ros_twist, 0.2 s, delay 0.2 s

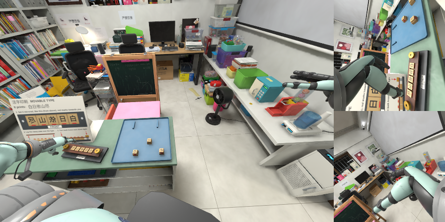R 510 -205 470, 51 85 -16, 86 -52 -2, 81, tips 13 -10 103, 18 89 104, 3 90 105. L 180 577 165, 17 37 -91, -94 34 -3, 45, tips 13 0 105, 13 -78 105, 6 -37 62. Base. Camera 111 30 641, 66 26 -70, 35 -94 -3

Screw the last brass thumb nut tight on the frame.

right_twist: {linear: {x: 0.000, y: 0.000, z: 0.000}, angular: {x: 0.00, y: 0.00, z: 0.00}}
right_gripper: {position: 0.081}
right_thumb: {thumb_x: 0.000, thumb_y: 0.000, thumb_z: 0.000}
right_index: {index_x: 0.000, index_y: 0.000, index_z: 0.000}
right_middle: {middle_x: 0.000, middle_y: 0.000, middle_z: 0.000}
left_twist: {linear: {x: -0.004, y: -0.002, z: 0.002}, angular: {x: 0.00, y: 0.00, z: 0.00}}
left_gripper: {position: 0.045}
left_thumb: {thumb_x: 0.000, thumb_y: 0.000, thumb_z: 0.000}
left_index: {index_x: 0.000, index_y: 0.000, index_z: 0.000}
left_middle: {middle_x: 0.000, middle_y: 0.000, middle_z: 0.000}
cmd_vel: {linear: {x: 0.000, y: 0.000}, angular: {z: 0.00}}
